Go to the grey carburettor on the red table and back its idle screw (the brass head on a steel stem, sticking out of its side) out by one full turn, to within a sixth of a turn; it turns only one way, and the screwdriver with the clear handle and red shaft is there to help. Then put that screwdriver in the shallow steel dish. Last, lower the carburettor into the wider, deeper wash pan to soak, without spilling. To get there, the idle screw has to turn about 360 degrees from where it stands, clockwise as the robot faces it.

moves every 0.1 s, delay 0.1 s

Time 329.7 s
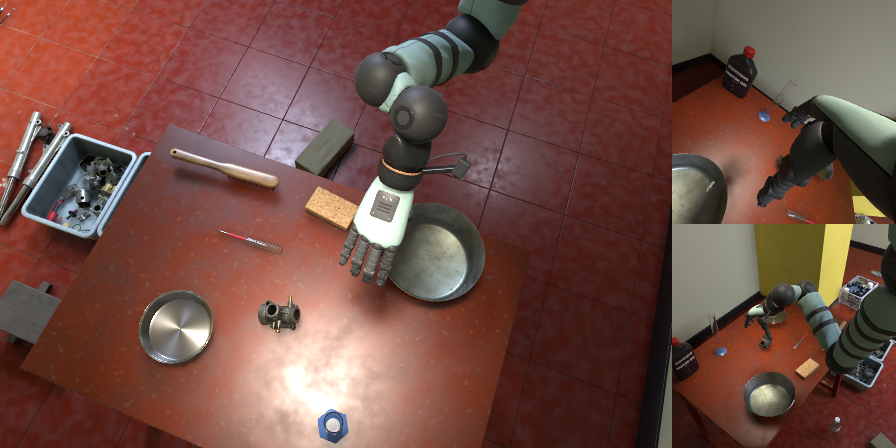C567 R523696324500600500463500407096t515488623i526605624m505606625r484606622l460602603e559670407

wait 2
Rr501490501l500498501
Rr504458494l505476507
Rr505437467l511447495
Rr504448447l512439467
Rr501476456l507460453
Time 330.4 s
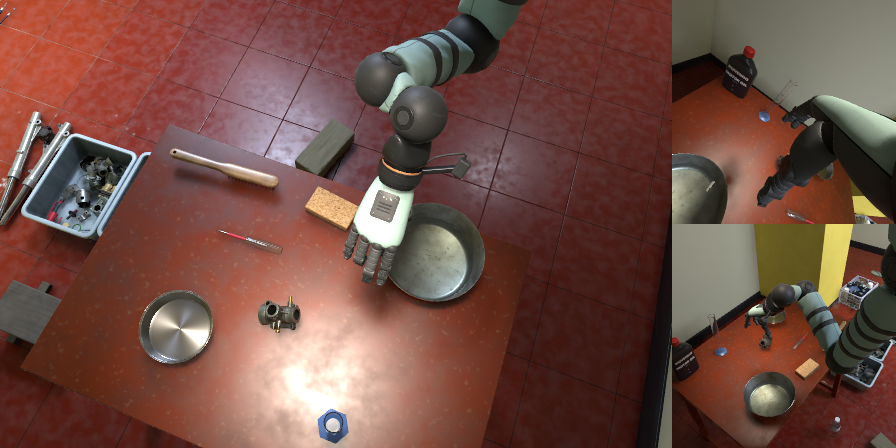C567 R523696324500600500463500407096t515488623i526605624m505606625r488552604l469562607e559670407

Rr500495478l502488465
Rr500499493l499501484
Rr500500495l500501494
Rr500501496l500500496 B500497500
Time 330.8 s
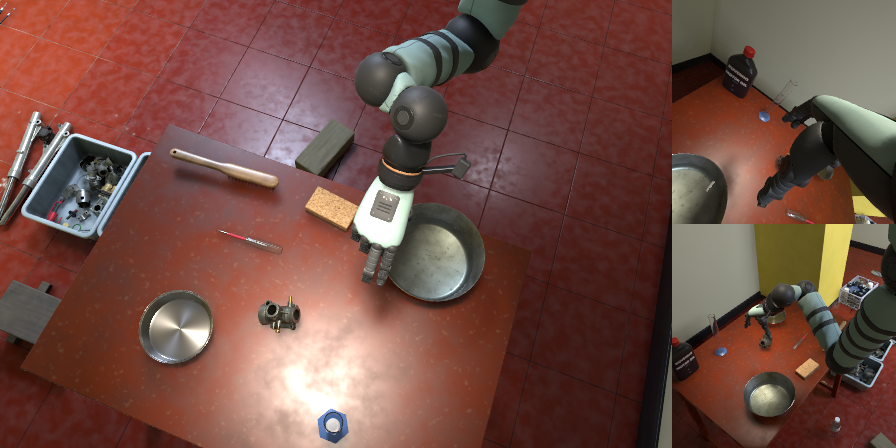C567 R523696324500600500463500407096t515488623i526605624m505606625r489539569l473538563e559670407

B500489500
B501479500
B501468500
B501459501
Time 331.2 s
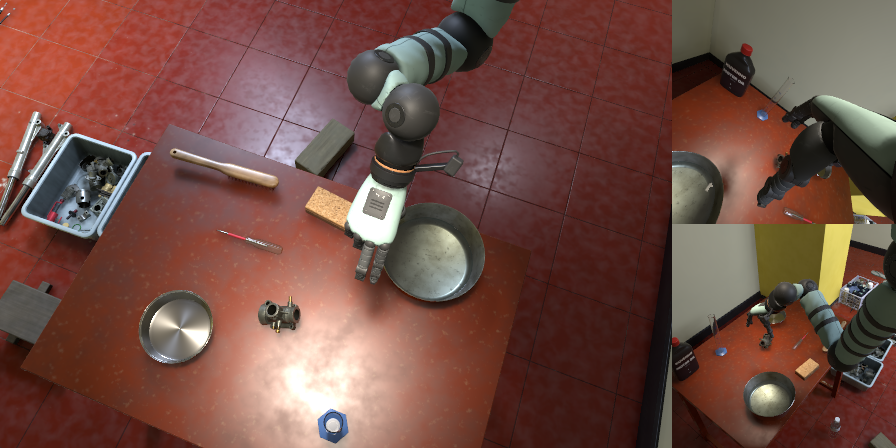C567 R517696326500600500463500407096t515488623i526605624m505606625r489540566l473537560e551670410

B502451501
B502444501
B502439500
B502436500
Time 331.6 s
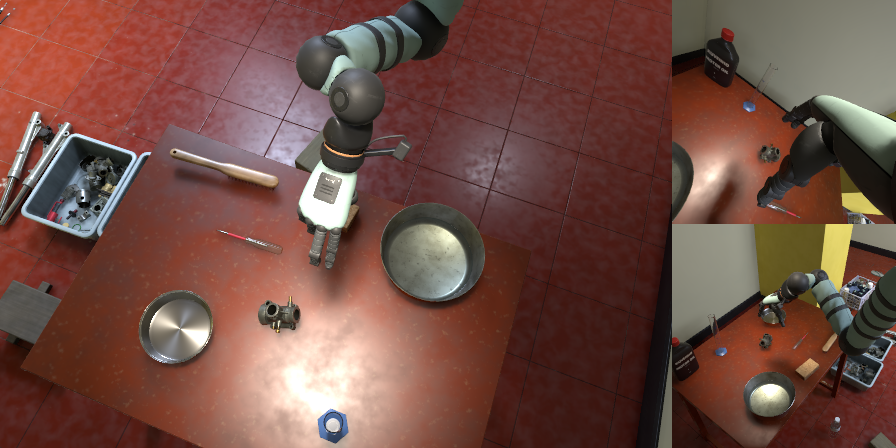C567 R496695334500600500464500407096t515488623i526605624m505606625r489540566l473537560e528670417

B502435501
B502434501
B502436501
B502440500
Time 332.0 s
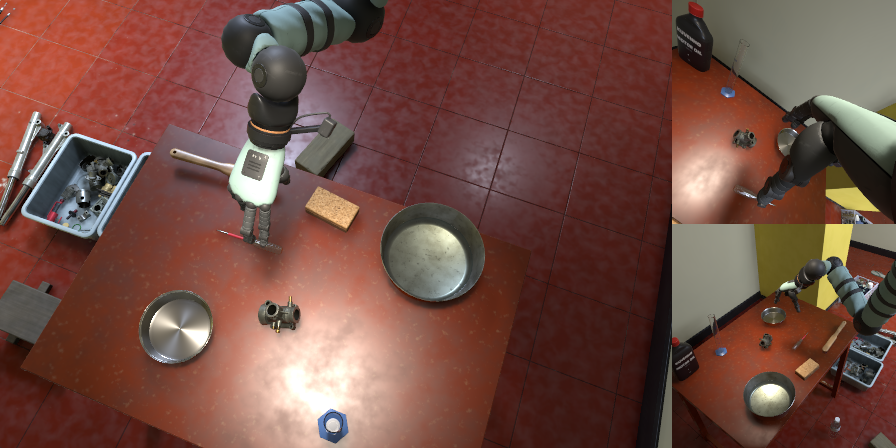C567 R468696344500600500464500407096t515488623i526605624m505606625r489540566l473537560e501670427

B502445500
B502452501
B501460501
B501469500
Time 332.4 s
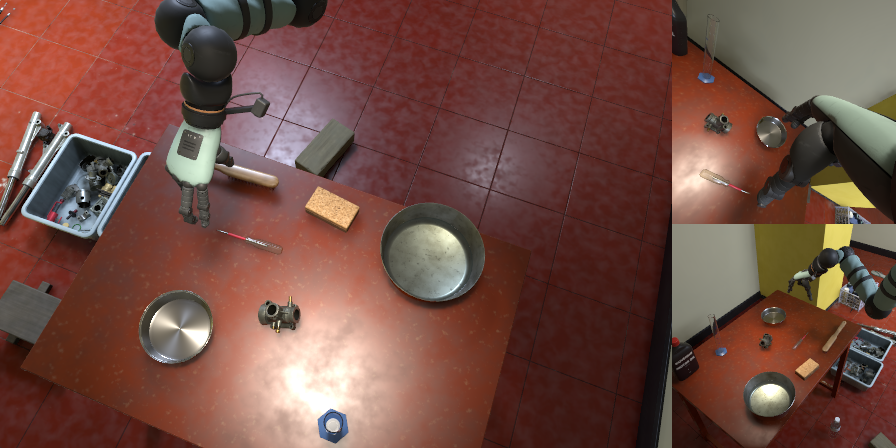C567 R446696351500600500464500407096t515488623i526605624m505606625r489540566l473537560e480670434

B501479500
B500490500
hold
hold
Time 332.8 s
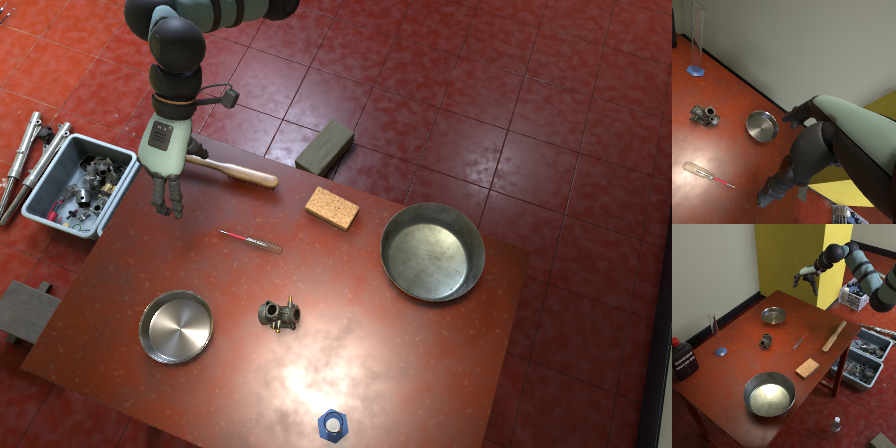C567 R439696354500600500464500407096t515488623i526605624m505606625r489540566l473537560e475670436

hold
hold
R501502498500500499500
R508513487499500493500t500503501i500497501m500496500
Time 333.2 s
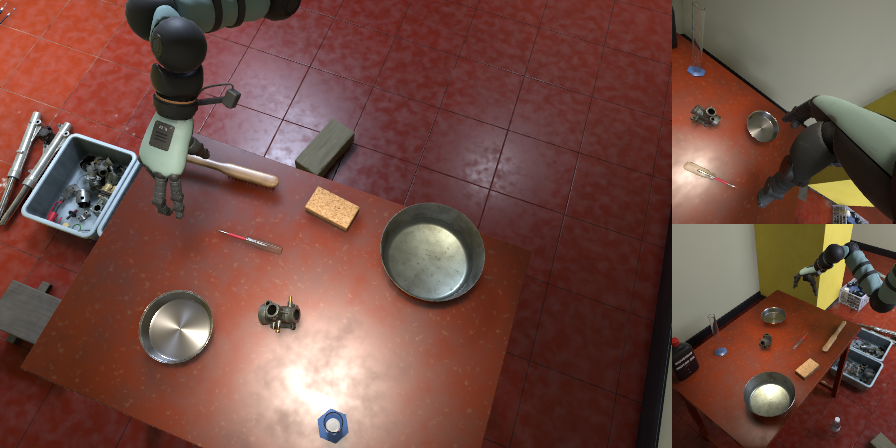C567 R439696354500600500464500407096t515488623i526605624m505606625r489540566l473537560e475670436

R516525475497500488500t500507501i499493501m500493500
R520530469497500487500t500510501i499490501m500490500
R520532468498501488500t500511501i499490500m500489500
R521533465499503490500t500511500i499490500m500489500
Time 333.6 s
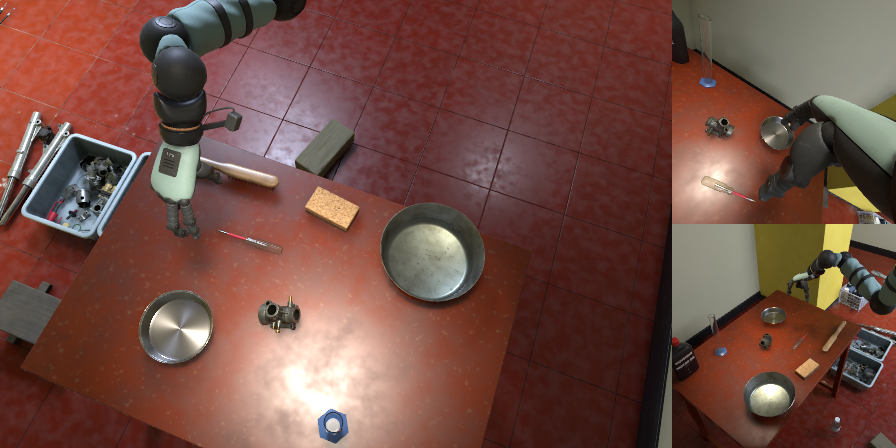C567 R447706343517599498464504407086t515496624i525596626m505598625r489540566l473537560e478671435

R522534466501504493500t500511500i499490500m500489500
R523533465503505497500t500511500i499489500m500489500
R523532464504506500500t500503500i500500499m500499500
R523531466505506503500t500514499i500495500m500494499r500500498l500500498
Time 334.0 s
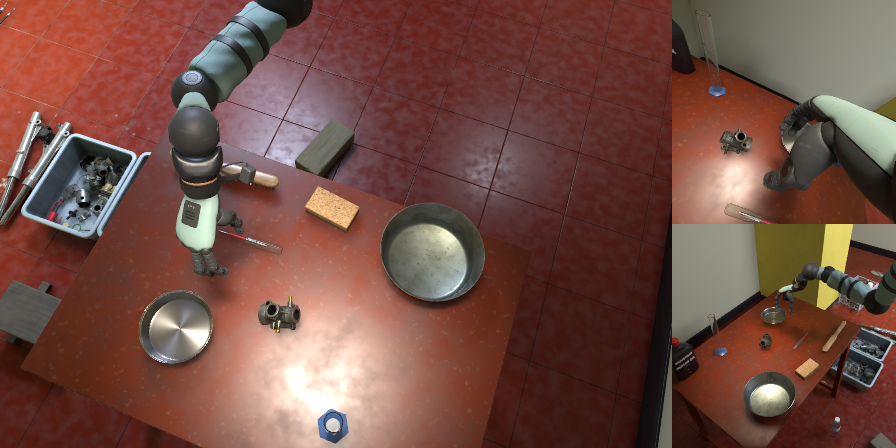C567 R456721327526597500459511409060t515509625i524584626m505584625r489540566l473537560e481669427

R521530468507505506500t500501500i500499500m500498500r500500499l500501500
R521528471508505507500t500503500i500495500m500495500r500499500
R519526474508504508500t501510499i499493500m500494500r500500499l500501500
R517526479507503509500t500499500i500499500m500499500r500500501l500499500
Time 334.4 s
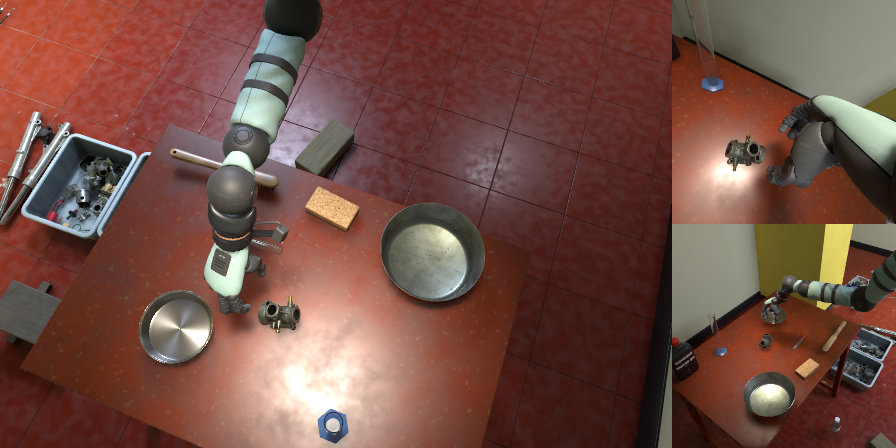C567 R465734314519598509452517414053t515514624i524581625m505581625r489540566l473538559e486663411

R512526488504502507500t500498500i500501500l500499500
R507526498i500502500
R502518502
R501505500500500501500
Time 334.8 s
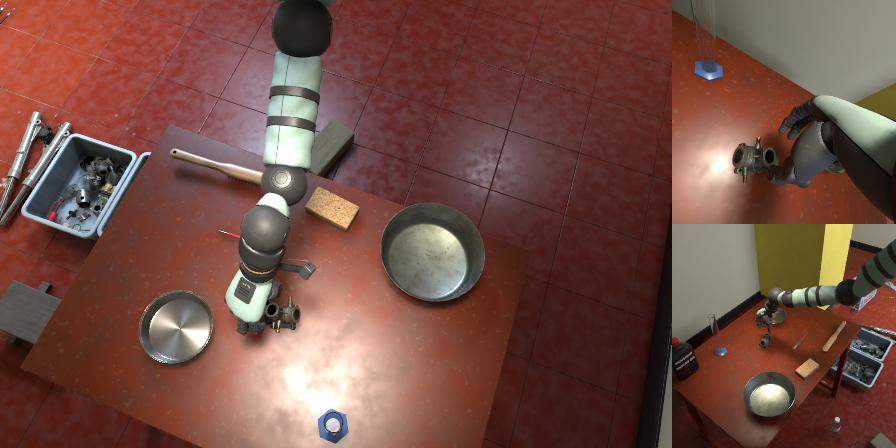C567 R469745311512598514448518416052t515514624i524581625m505580625r489540566l473537559e489658402

hold
R500500500500500500500
hold
R500501500
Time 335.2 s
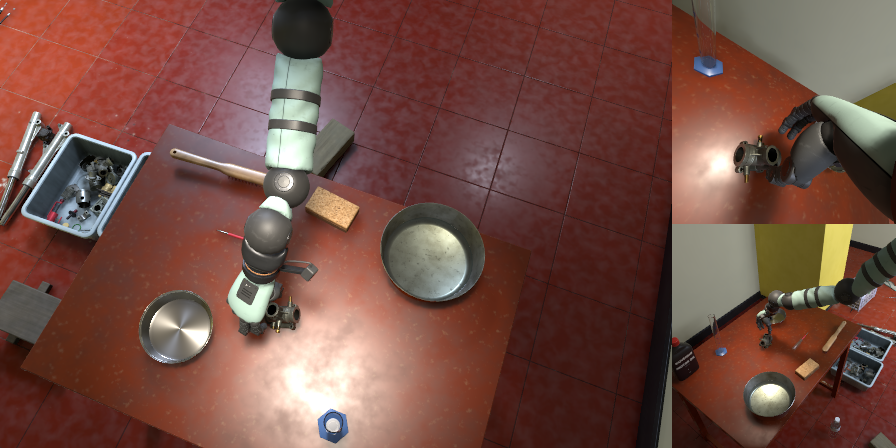C567 R470746310512598514448518416052t515513624i524580625m505581625r489540566l473537559e489658402

R502507500
R503514500
R503516501500500499500
R503514501
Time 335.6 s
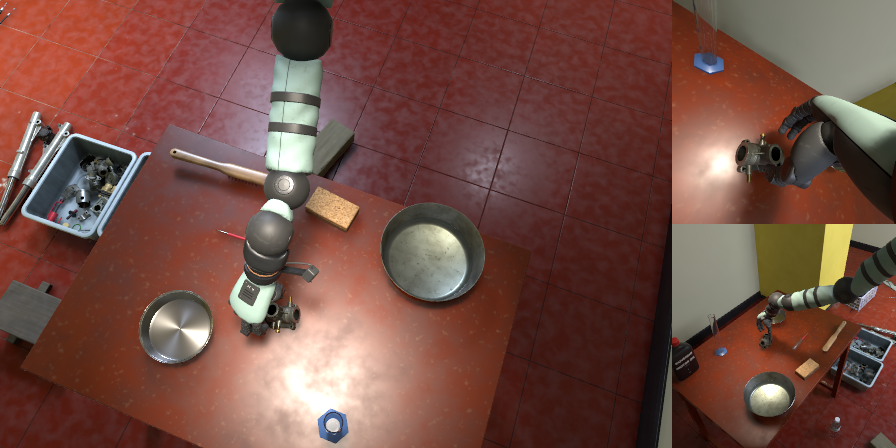C567 R470750310512598514449518416052t515513624i524580625m505581625r489540566l473537559e488655399

R502513502
R502511501
hold
R500501500
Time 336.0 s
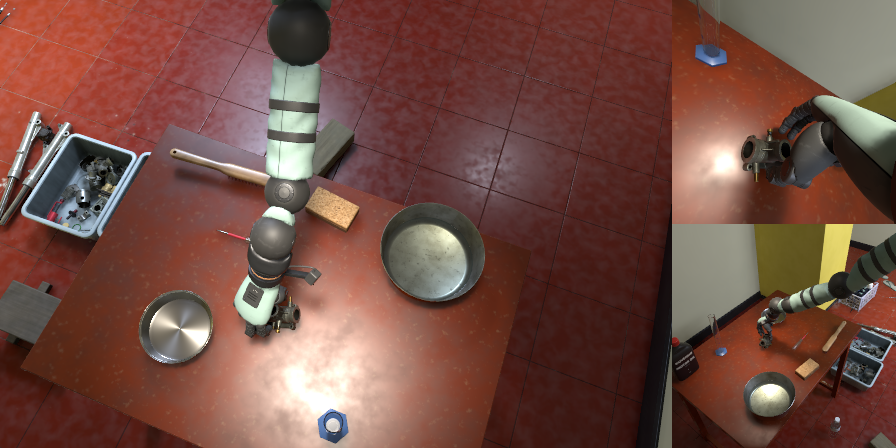C567 R471755311513598514449519416052t515513624i524580625m505581625r489540566l473537559e488652394

hold
Rt500503500i500498500m500499500
Rt500506500i500495500m500495500
hold
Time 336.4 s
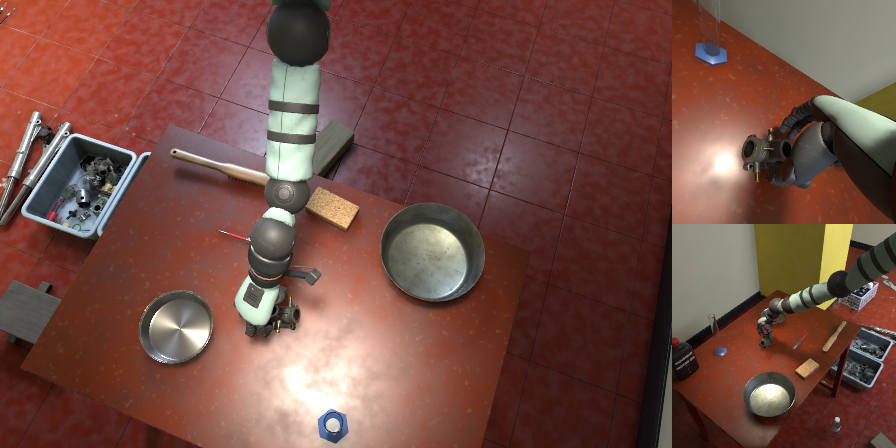C567 R471755311513598514449519416051t515514624i523579625m505580625r489540566l473537559e488652395

Rt500505500i500495500m500495500
Rt500504500i499495500m500495500
Rt500504500i499495500m500495500
Rt500504500i499495500m500495500
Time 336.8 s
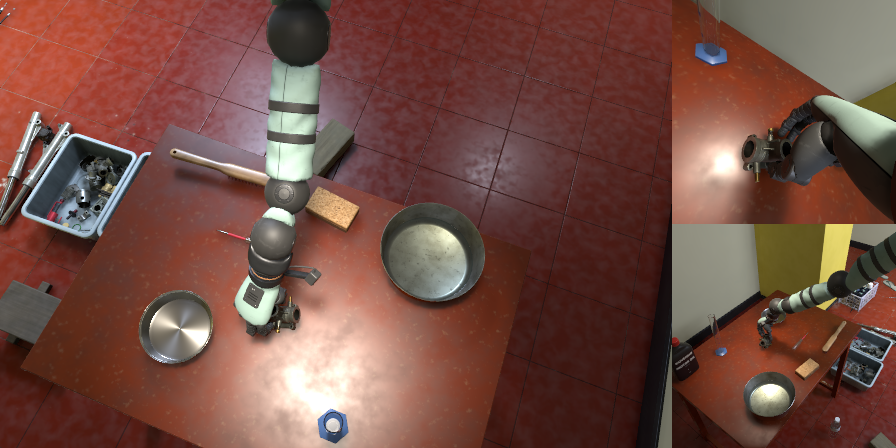C567 R471755311513598514449519416038t515521624i523573626m505573625r489540566l473537559e488652395

Rt500504500i499494500m500495500
Rt500504500i499494500m500495500
Rt500504500i499494500m500495500
Rt500505500i499494500m500495500
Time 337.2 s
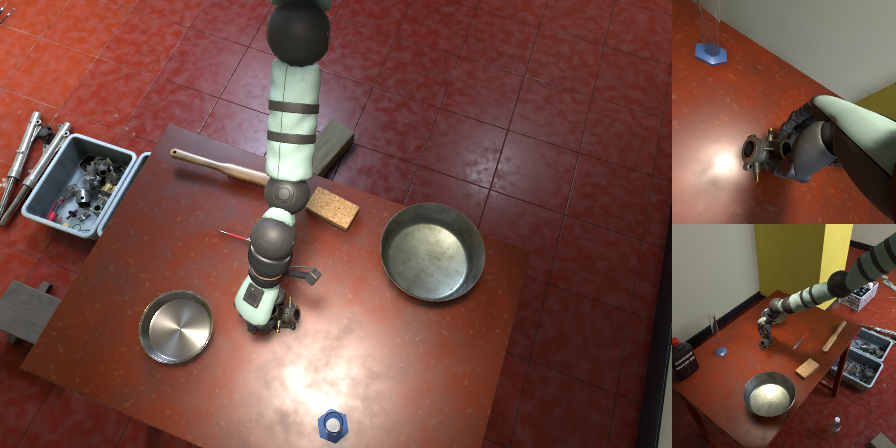C567 R471755311513598514449519416027t515525625i522566626m505567625r489540566l473537559e488652395

Rt499500500i499494500m500495500
Ri500499499m500495500
Ri500500499m500495500
Rm500495500
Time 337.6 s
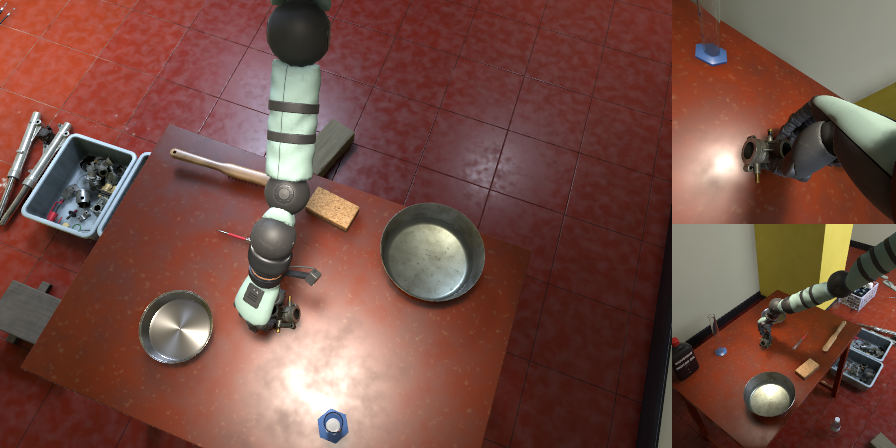C567 R471755311513598514449519416024t514524625i522563626m505562625r489540566l473537559e488652395

Rt501507498i500496499m500499499
Rt501514497i499493499m500497498r500500497l500501498
Rt502519496i499491498m500495497l500500497
Rt501517496i499491498m500493497r500500497
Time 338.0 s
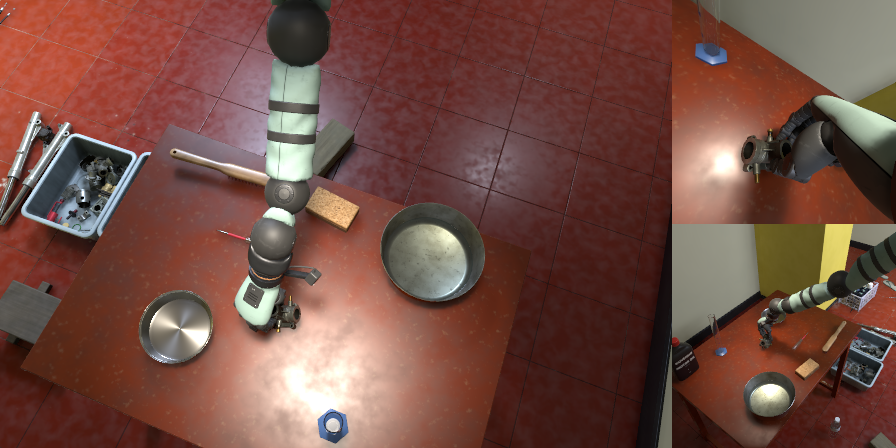C567 R471755311513598514449519416021t515526624i522562625m505561625r489540565l473538558e488652395

Rt501512497i499493498m500495498r500500497l500500498
Rt501511497r500500497l500500498
Rr500500497l500500498
Rr500500497l500500498
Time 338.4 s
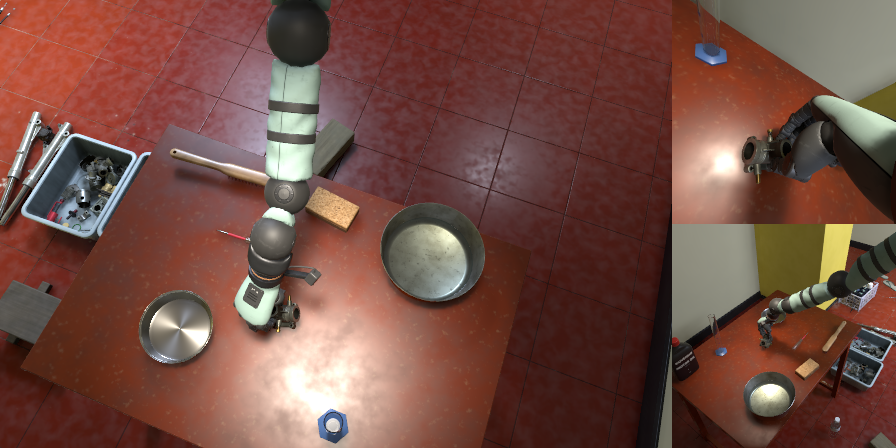C567 R471755311513598514448519416021t514526624i522562626m505561625r489540561l473538555e488652395

hold
Rr500501497l500501498
R501501500
R502501500
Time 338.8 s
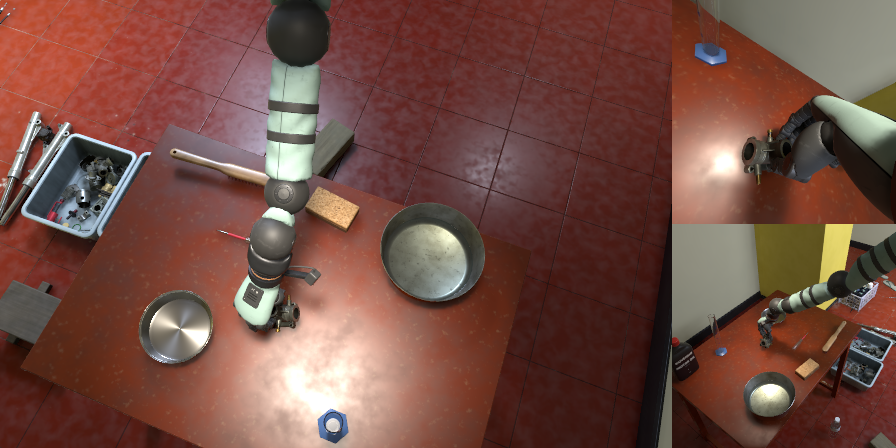C567 R471755311513598514449519416021t514526624i522561626m505561625r488541558l473538553e488652394

Rt502512497r500501499l500501498
Rt502514497i499492498m500494497
Rt502515496i499492497m500493497r500502499l500501499
Rt502516496i499491497l500501499
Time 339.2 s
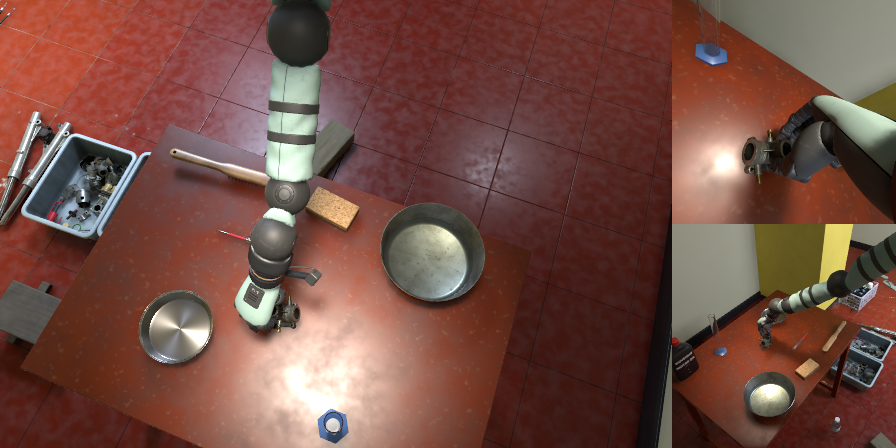C567 R471755311513598514449519416020t514526624i522561626m505561625r488542556l472539551e488652394

R500498501
R500494501
R500488500
R500481498
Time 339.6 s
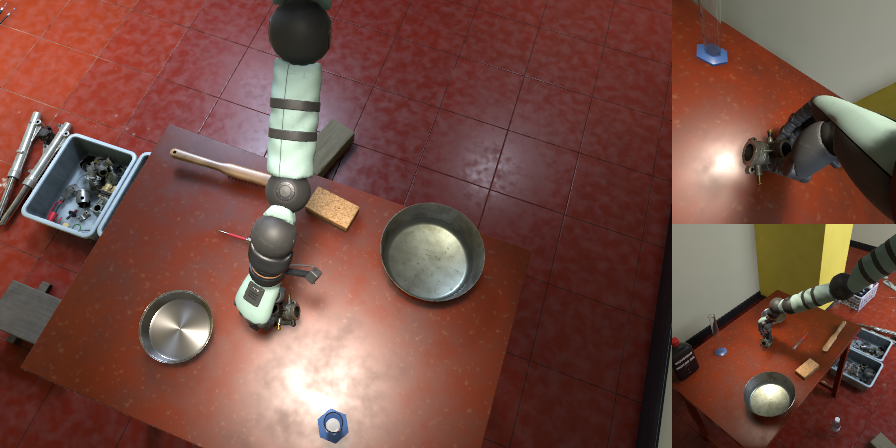C567 R472753311513598514449519416020t514526624i522561625m505561625r488543556l472540550e489655398

R500476498
R499474499
R500480499
R500491500
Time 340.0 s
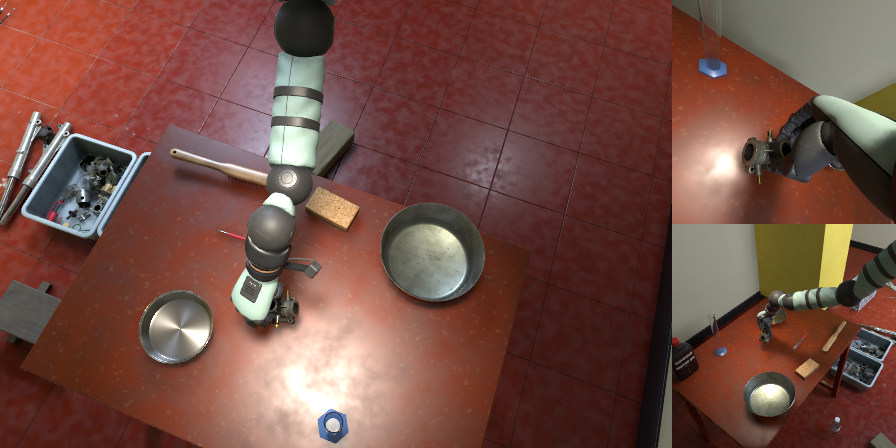C567 R472743311513598514449518416020t514526624i522561625m505561625r488543556l472540550e490660405

hold
hold
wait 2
R499499499
hold
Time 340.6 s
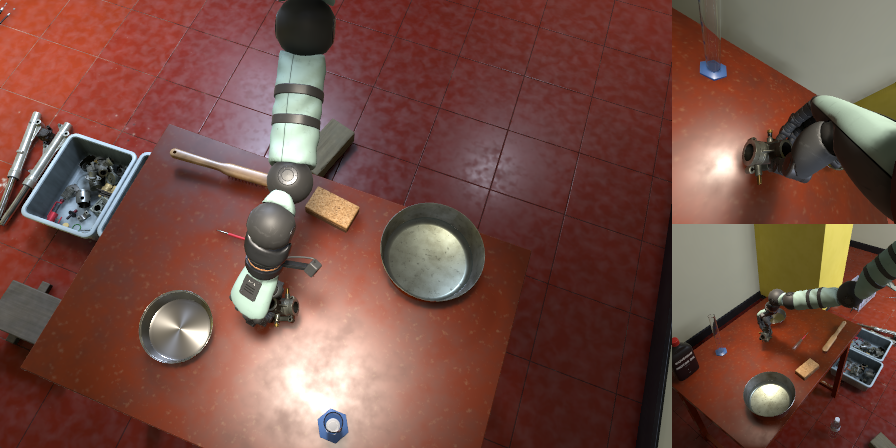C567 R472743311513598514449519416020t514526624i522561625m505561625r488543556l472540550e490660405

R499499499
hold
hold
R500498500
R500494500e500495500
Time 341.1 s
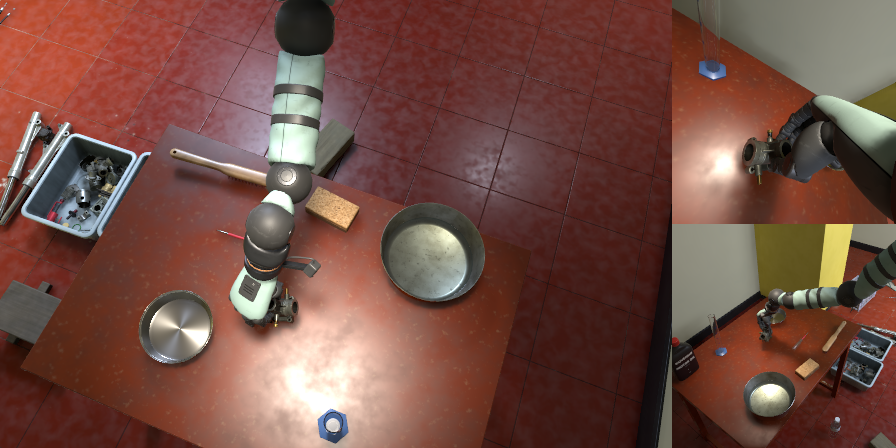C567 R471743311513598514449519416020t514526624i522561625m505561625r488543556l472540550e490660405

R500487500e500486499
R500479499e500480499
R500474499e500479500
R500472500e501480501
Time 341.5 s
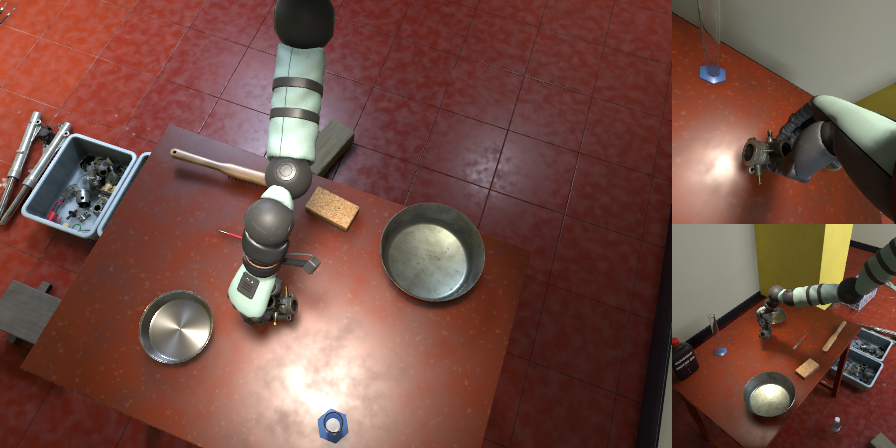C567 R471736311513598514449518416020t514526624i522561625m505561625r488543556l472540550e490652405

R500475500e500480501
R500479500e500479499
R500484500e500477497
R500490499e499483496
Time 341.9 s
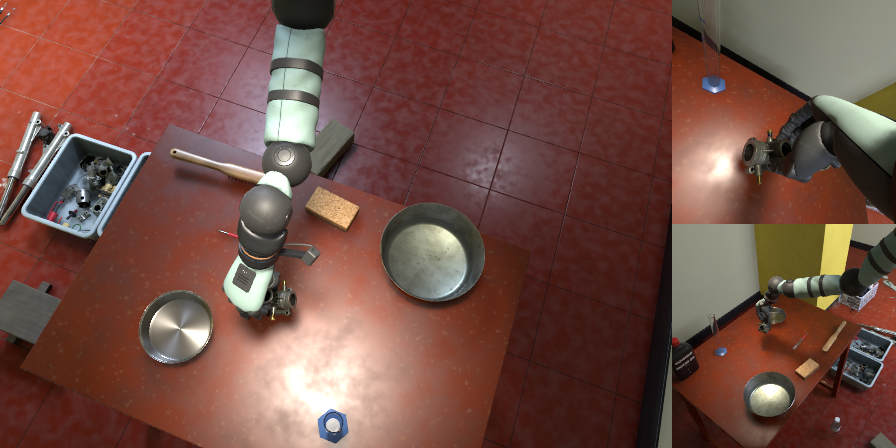C567 R471726311513598514449519416020t514526624i522561625m505561625r488543556l472540550e490643405

hold
hold
hold
Rt503516496
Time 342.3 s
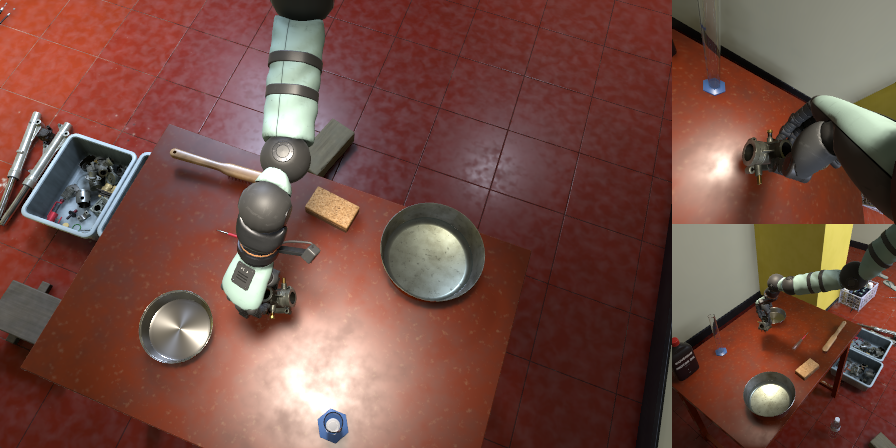C567 R471724311513598514449519416020t514526624i522561625m505561625r488543556l472540550e490641404

R500499500
R507501508500490500500
R517503518500475500500
R522505526501467499500
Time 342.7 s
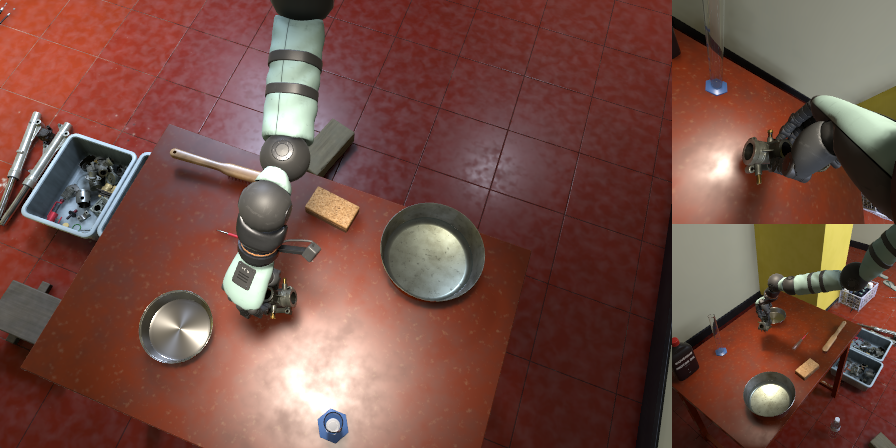C567 R474725313511598515458518411020t515526624i522561625m505561625r488543556l472540550e489644410

R523503524500466499500
R523503524500466499500
R524504526500466499500
R524504525500466499500
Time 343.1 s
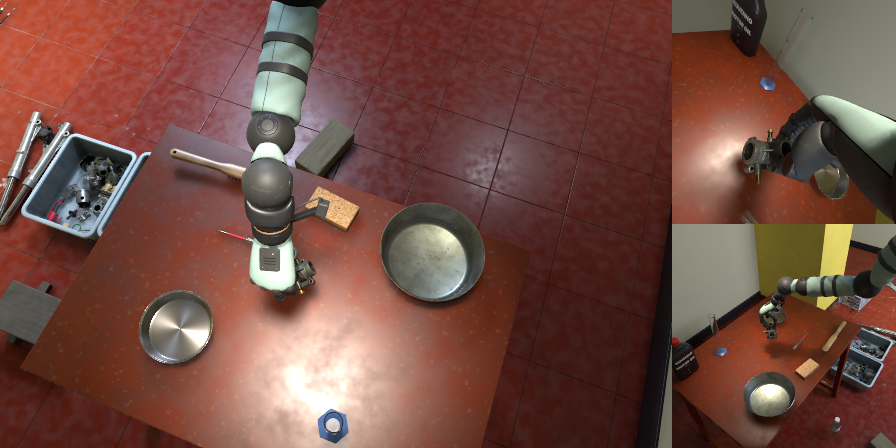C567 R484727325502598519508519402020t515526624i522561625m505561625r488543556l472540550e488649420

R524504525501465498500
R524504525501465498500
R524504525501466499500
R524504526501466499500
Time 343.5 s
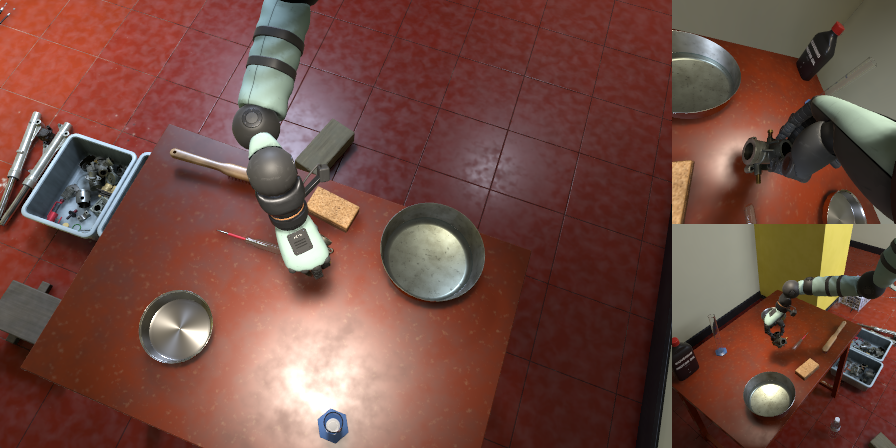C567 R494729336493598518556519419020t515526624i522561625m505561625r488543556l472540550e486649421

R524503525501466499500
R523504526501466499500
R524504526501465499500
R524504526502465499500
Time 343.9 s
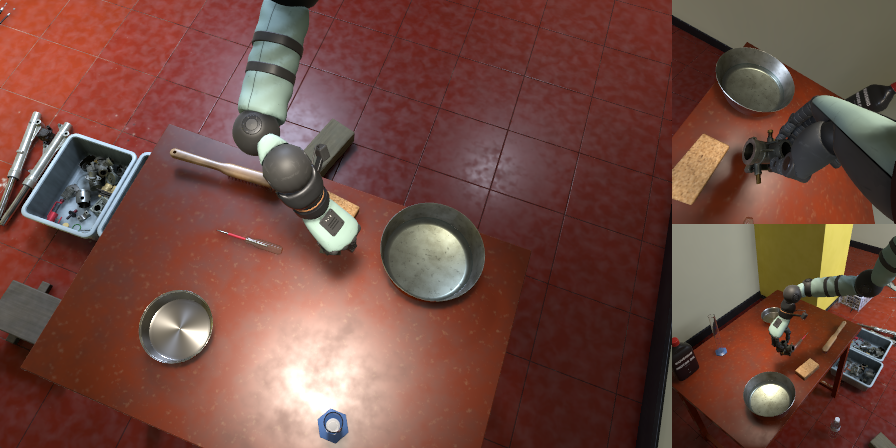C567 R504731347485598513588519457020t515526624i522561625m505561625r488543556l472540550e486648417

R525503525502465499500
R524504526501466500500t501515496i499490496
R523504527501466500500
R523504527501466500500
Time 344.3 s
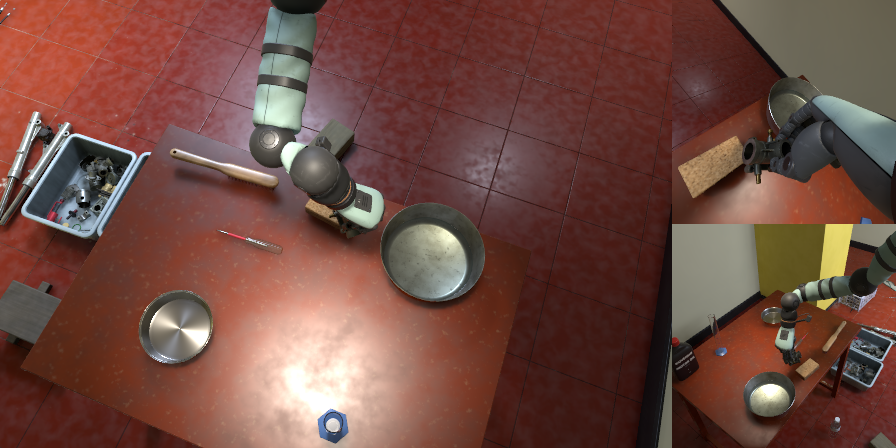C567 R514733358480598505598520508020t515526624i522561625m505561625r488543556l472540550e489646413

R523504526501466500500
R524504526501466500500
R523504525501467500500
R519509522501472500500
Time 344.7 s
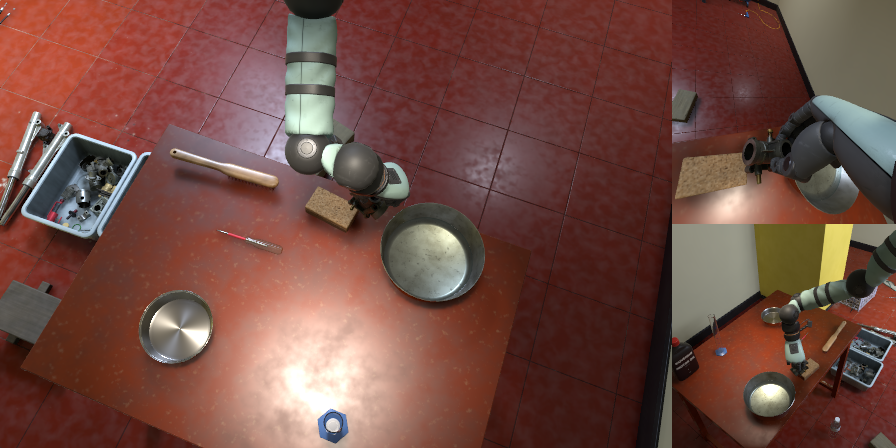C567 R524735369480598495580520556020t514526624i522561625m505561625r488543556l472540550e496645410

R514516517501479501500
R508520510501488500500
R503522503
R500523499500499500500
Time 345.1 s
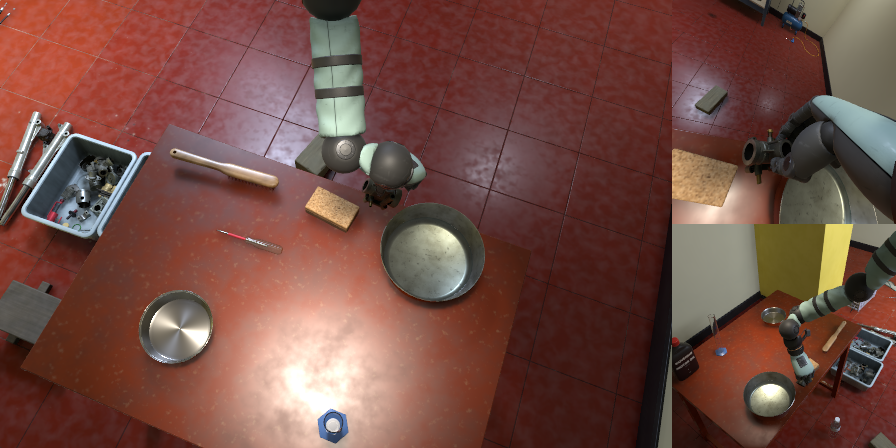C567 R530743375482598491562519576020t514526624i522561625m505561625r488543556l472540550e501644410

R500522499
R501518499
R500513499
R500510499
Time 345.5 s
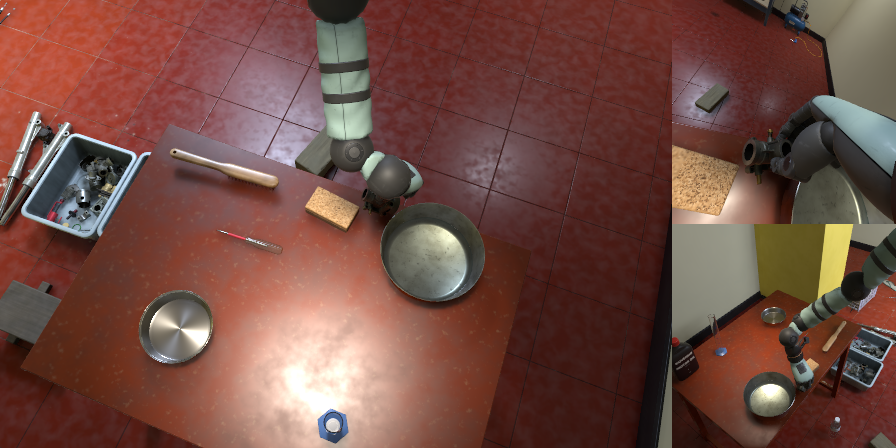C567 R530752375482598491562519576020t514526624i522561625m505561625r488543556l472540550e503642406

R500508499
R501504500
hold
R500500500
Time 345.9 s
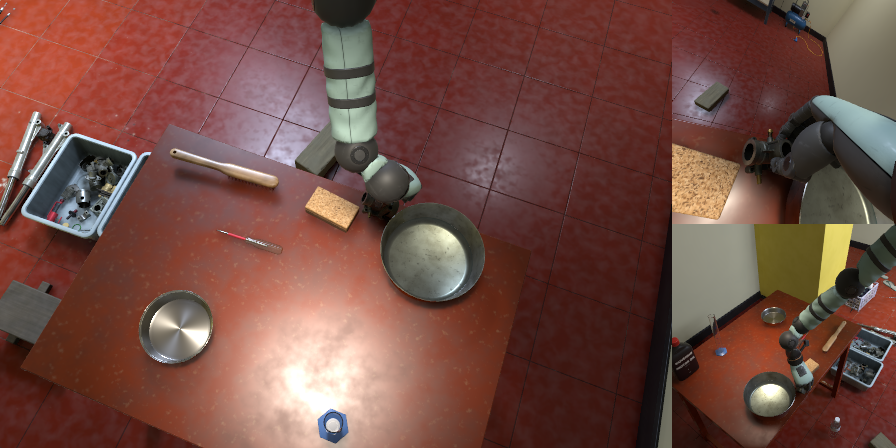C567 R530755375482598491562519576020t514526624i522561625m505561625r488543556l472540550e505639402

hold
Rt502514497i499492498m500494498
Rt501506499i500496499m500497499
Rt500499500i500501500m500501500
R500501500
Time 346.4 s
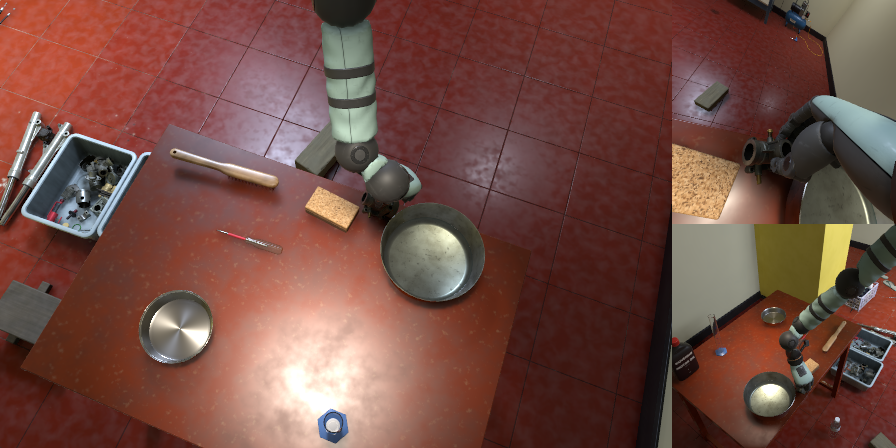C567 R530755375482598491562519576021t514525625i522561625m505561625r488543556l472540550e505639402

Ri500501500m500501500
R500500500t500500499i500501500m500501500
Rt500499500i500502500m500502500
Rt500495500i501507500m500507500r500499502l500499501
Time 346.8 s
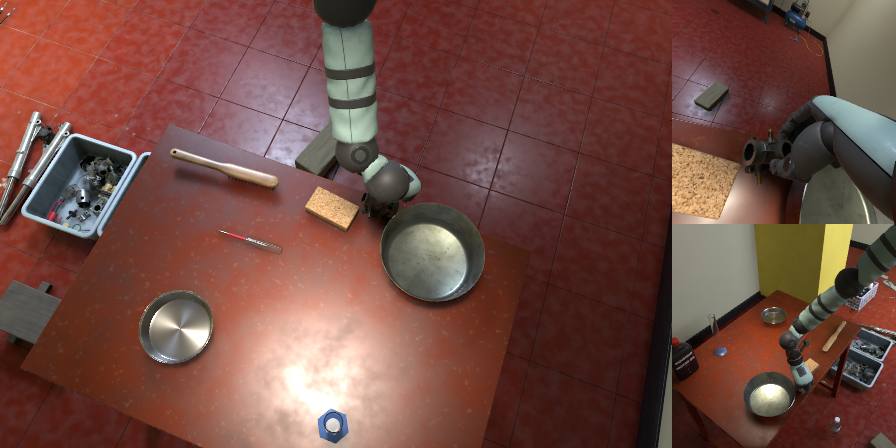C567 R530755375482598491562519576024t514524624i522563625m505562625r488543556l472540550e505639402

Rt500492500i501511500m500511500r500499505l500499504
Rt501491500i501513500m500513500r500499505l501497505
Rt501491500i501512500m500512500r500499505l501498506
Rt501495500r500499505l500499505
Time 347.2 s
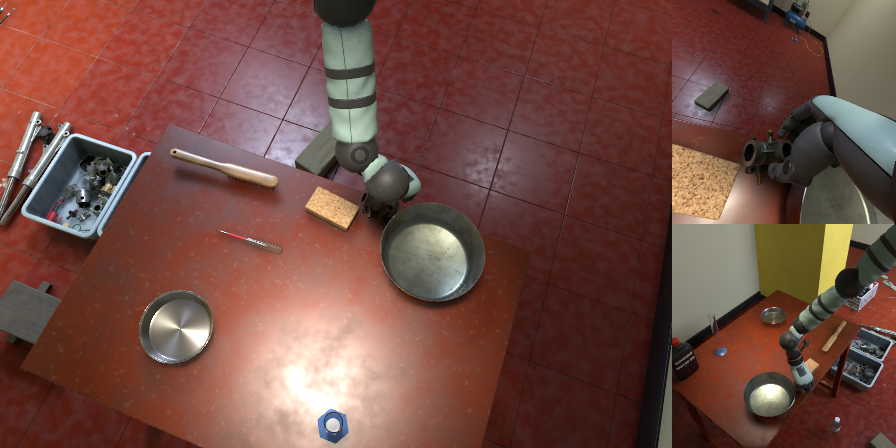C567 R530755375482598491562519576045t515516624i523575625m505575625r488542560l473538555e505639402

Rt500499500r500499504
Rr500499503l500500502
Rr500499502l500500501
R501495500l500500501
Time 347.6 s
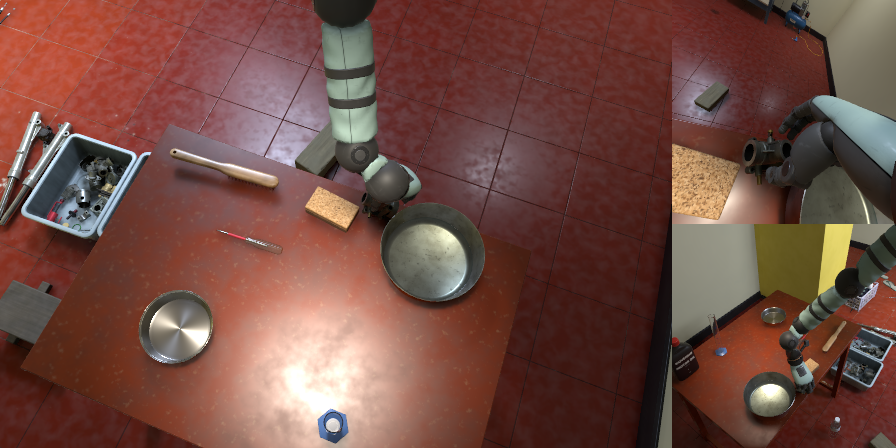C567 R530755375482598491562519576053t515513624i524580625m505580625r489541565l473537559e505639402

R502489500
R502484503
R504480502
R504476502
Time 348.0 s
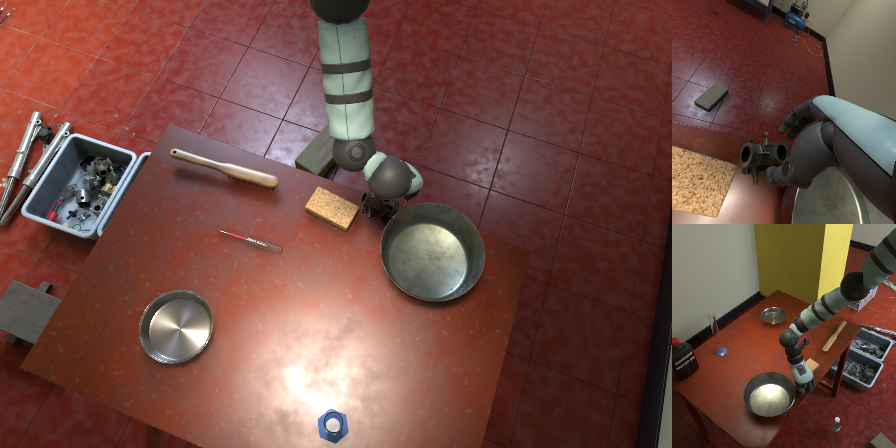C567 R531749375482598490562519576052t515513624i524580625m505580625r489540566l473537560e502644410

R505473502
R503481502
R501492502
hold
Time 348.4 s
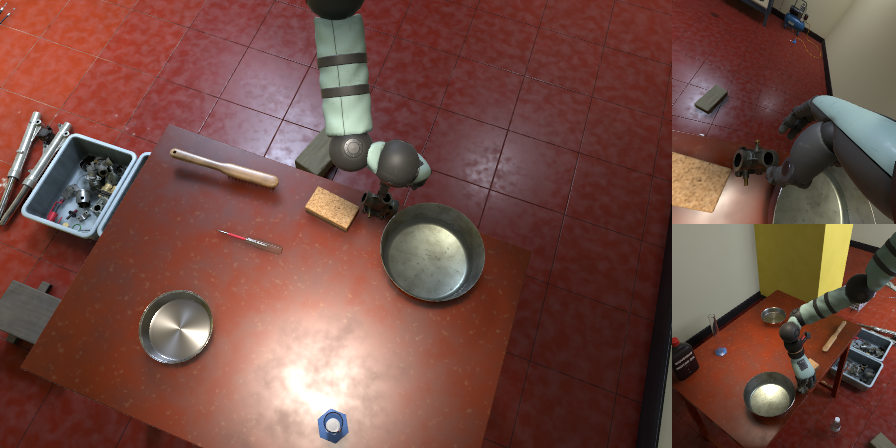C567 R532741376482598490562519576052t515513624i524580625m505580625r489540566l473537560e501645411

hold
R498497495500515504500t500501500i500499500m500499500
R495493492500529508500t500504500i500496500m500496500
R493492491500533509500t500508500i499492500m500492500
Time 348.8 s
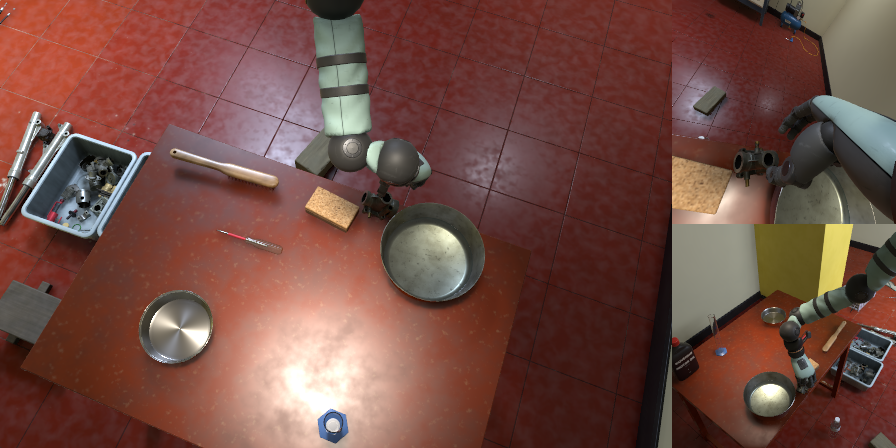C567 R531739375476597494572522566052t515513624i523580625m505580625r489540566l473537560e500646413

R493492490500534509500t500510500i499490500m500490500
R492491490500534508500t500511500i499489500m500490500
R492491490500534508500t500503500i500499500m500498500r500500499
R493491490500534507500t500499500i500501500m500499500r500501500
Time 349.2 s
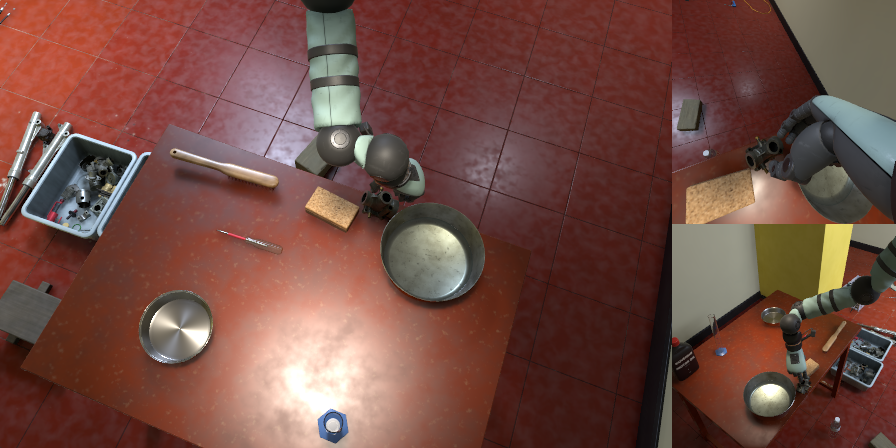C567 R527735372464593510592533522029t515524624i522568625m505569625r489540566l473537560e498648418

R493490490499534506500t500501500i500498500m500498500r500500501
R492490490499535505500t500504500m500495500r500500501
R492490490500535503500t500505500i500495500
R492489489500535502500i500499500m500498500r500500499
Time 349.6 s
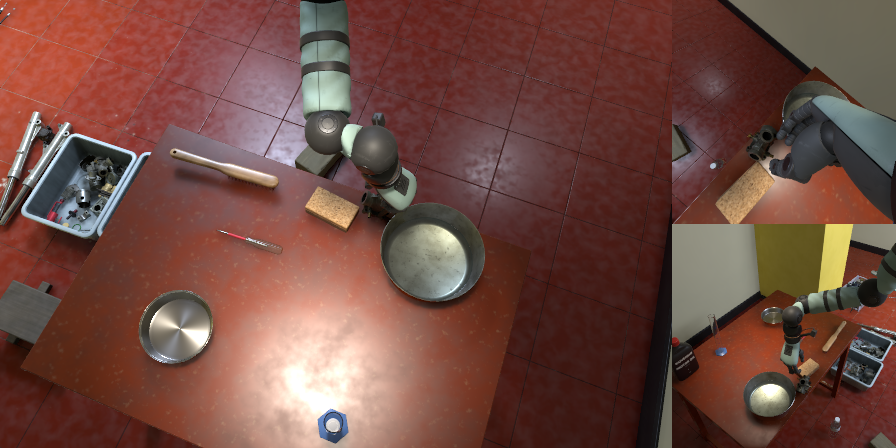C567 R524731368467590529587541473026t515526624i522567625m505566625r489540567l473537560e496651424

R492488489500534501500t501509498i500496499m500496499r500500498l500500498
R492488490500534500500t500501500i500499500m500499500r500500499l500501500
R491487489499535499500t500505499i500497500m500497499l500500499
R490487489499535498500t499497501i500501501m500502501r500500501l500500501
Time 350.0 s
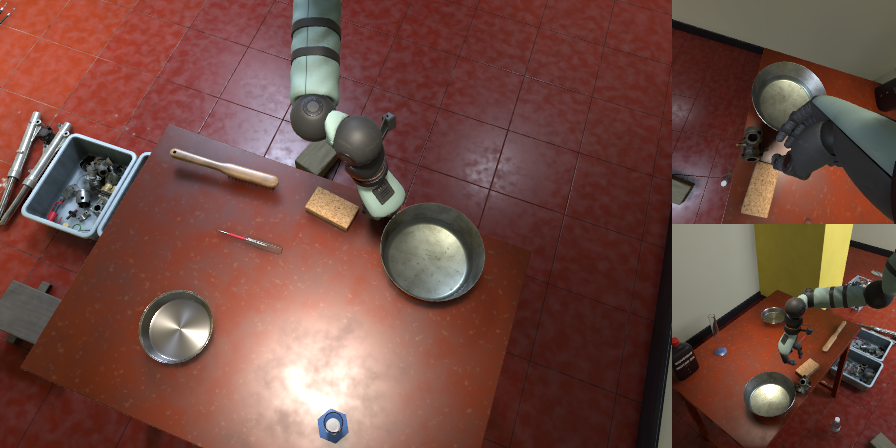C567 R521725363485590542561541433018t516531624i522564625m505563625r489540565l473538559e494653431

R490486489499534498500
R490486489499534497500i500501500
R490486490499534495500m500501500
R488485490499534494500
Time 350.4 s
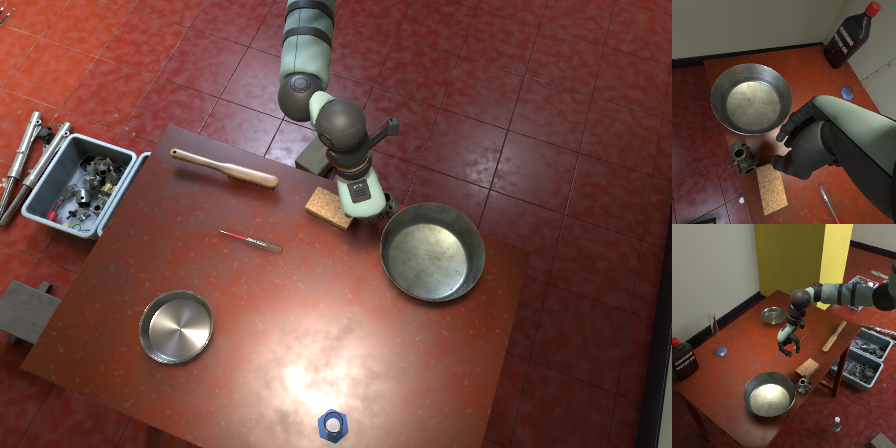C567 R518719359512590541520538410021t515529624i522565625m505565626r489540566l473538559e493655438

R488484489498534493500
R488483490498534492500
R487483491498534492500
R486483491497533491500
